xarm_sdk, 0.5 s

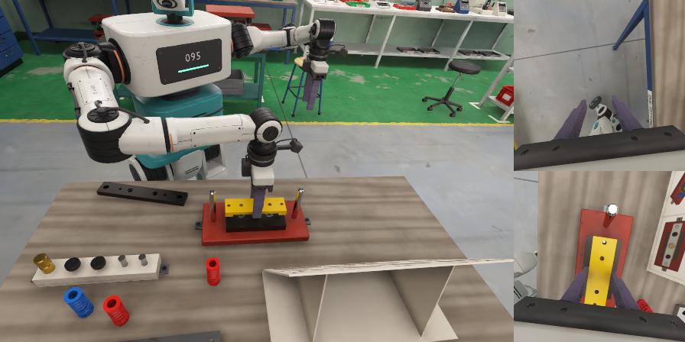R 483 -35 83, 0 0 -100, 81 -59 0, 50. L 270 420 176, 0 0 -100, 81 -59 0, 60. Base. Camera 826 -398 643, -53 54 -66, 67 74 7
right.set_servo_cartesian([482.6, -35.3, 82.9, -179.9, 0.2, 54.1])
right.set_gripper_position(330)
left.set_servo_cartesian([270.1, 420.1, 176.5, 179.9, 0.0, 53.8])
left.set_gripper_position(399)
base.move(0.0, 0.0, 0.0)

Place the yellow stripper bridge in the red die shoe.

right.set_servo_cartesian([482.0, -34.7, 64.8, -179.9, 0.2, 54.1])
right.set_gripper_position(262)
left.set_servo_cartesian([269.7, 420.1, 176.6, 179.9, 0.0, 53.8])
base.move(-0.2, -0.1, 0.0)
